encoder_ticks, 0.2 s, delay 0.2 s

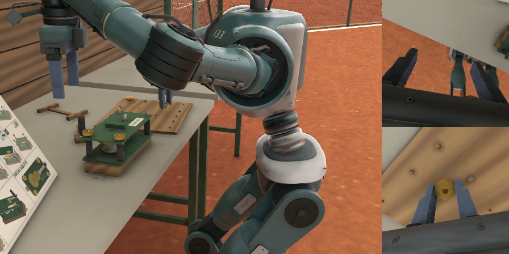R joints 102 95 -117 123 -100 78 -117, 308 -417 53, 0 -1 -100, 57 82 -1, 28. L joints 119 62 -93 100 -72 110 -139, 416 322 317, 0 0 -100, 0 -100 0, 80. Torso joints 343. Base. Camera 120 1163 559, 6 -93 -35, -100 -7 2
3204,3129,721,3444,915,2936,722,28,3402,2750,994,3186,1234,3300,472,80,343,0,0,2048

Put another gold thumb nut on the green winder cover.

3256,3124,837,3469,1007,3084,563,19,3402,2750,994,3186,1233,3300,471,80,343,0,0,2048
